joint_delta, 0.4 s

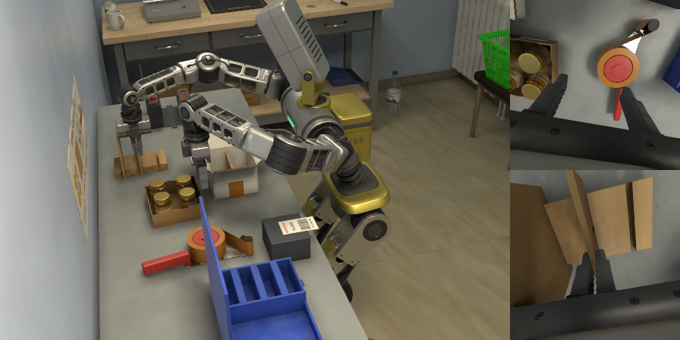R joints 109 24 -123 51 -60 83 -72, 593 -248 77, 0 0 -100, -100 -3 0, 5. L joints 127 44 -104 98 -62 99 -127, 420 200 211, 0 0 -100, 0 100 0, 72. Torso joints 281. Base. Camera 529 1639 1096, -15 -84 -52, -98 21 -6

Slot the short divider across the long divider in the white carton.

R512498504494502516498495 B500500500
